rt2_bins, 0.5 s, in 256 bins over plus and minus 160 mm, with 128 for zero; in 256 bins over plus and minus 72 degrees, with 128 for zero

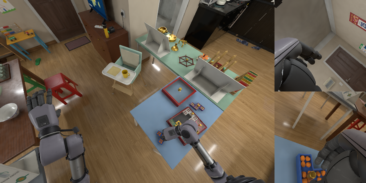R 201 -242 78, 1 0 -100, -8 100 -1, 29, tips 15 25 124, 22 69 125, 5 68 125, -11 40 66, -27 38 59. L 482 344 449, 82 33 -46, -51 6 -86, 96, tips 15 12 123, 26 -105 124, 5 -106 125, -16 -106 122, -40 -102 103. Base. Camera 223 -15 863, 47 -11 -88, -23 -97 0

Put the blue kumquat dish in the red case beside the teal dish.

0 129 134 120 128 128 137 177 128 128 128 128 128 128 128 128 128 128 128 128 128 128 128 128 128 128 128 128 128 0 128 128 128 128 128 128 128 128 128 128 128 128 128 128 128 128 128 128
